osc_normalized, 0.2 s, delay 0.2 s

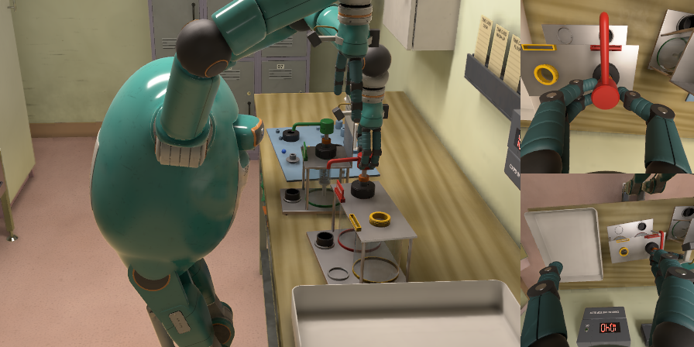R 341 -351 449, 0 0 -100, 0 100 0, 126, tips 0 -75 146, 12 74 147, -12 74 147. L 421 -142 231, -2 1 -100, -7 100 1, 24, tips 0 21 144, 12 -21 146, -12 -21 146. Base. Camera 128 -1537 868, 3 90 -43, 100 -4 0

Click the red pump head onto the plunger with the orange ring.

[0.000, 0.000, 0.000, 0.000, 0.000, 0.000, -1.00, 0.000, 0.000, 0.000, 0.000, 0.000, 0.000, 0.000, 0.000, 0.000, 0.000, 0.000, 0.009, 0.000, 0.000, 0.000, 0.85, 0.000, 0.000, 0.000, 0.000, 0.000, 0.000, 0.000, 0.000, 0.000, 0.000, 0.000, 0.000]
